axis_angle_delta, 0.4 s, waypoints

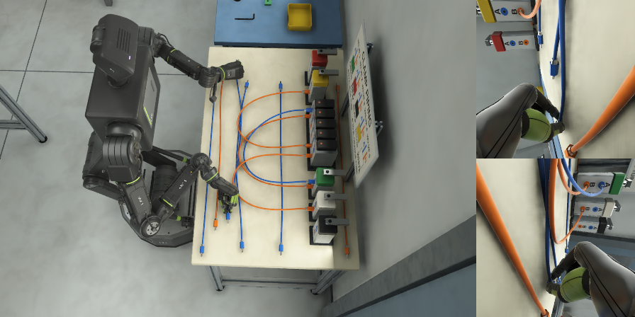R 370 -276 13, 4 -79 -61, 100 1 4, 0, tips 14 33 125, 16 52 126, 6 44 64, -10 42 57, -22 41 52. L 369 386 13, 3 79 -61, -100 1 -3, 0, tips 15 -37 125, 16 -56 127, 6 -44 65, -10 -42 58, -22 -41 52. Base. Camera 448 -786 1607, -3 42 -91, 100 4 -1

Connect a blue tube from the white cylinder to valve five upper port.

right position: 0.0 -0.2 0.0; gripper: 1.6; thumb: 0.1 -0.7 -0.1; index: -0.2 1.6 -0.1; middle: 0.0 -0.1 1.1; ring: 0.0 -0.1 0.7; little: 0.1 -0.2 0.7
left position: 0.0 0.1 0.2; rotation: -0.02 1.00 0.00 5.7; thumb: 0.1 -1.1 -0.3; index: 0.1 1.3 -0.4; middle: 0.0 0.0 0.0; ring: 0.0 0.0 -0.1; little: 0.0 0.0 0.0
base: 0.0 0.0 0.0
